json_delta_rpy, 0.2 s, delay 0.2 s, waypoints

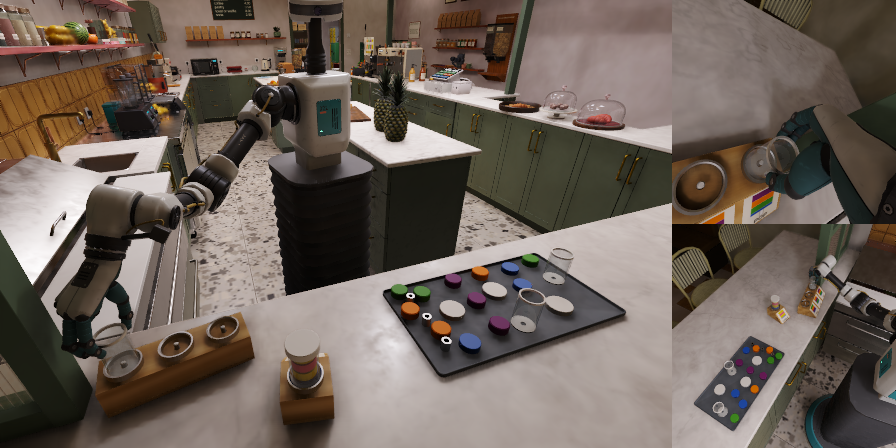R 507 -666 141, 0 0 -100, 70 -72 0, 44, tips 15 17 124, 24 76 125, 6 76 125, -10 43 56, -22 41 51. Base. Camera 1059 -516 580, -77 41 -48, 48 88 -2

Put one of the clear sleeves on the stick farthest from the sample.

{"arm": {"position": {"x": 1.0, "y": 0.9, "z": -0.5}, "grip": 0.69, "thumb": {"thumb_x": -0.3, "thumb_y": -10.7, "thumb_z": 0.0}, "index": {"index_x": 0.1, "index_y": 11.6, "index_z": 0.1}, "middle": {"middle_x": 0.0, "middle_y": 11.7, "middle_z": 0.2}, "ring": {"ring_x": 0.0, "ring_y": -1.5, "ring_z": 3.5}, "little": {"little_x": 0.5, "little_y": -1.0, "little_z": 3.5}}}
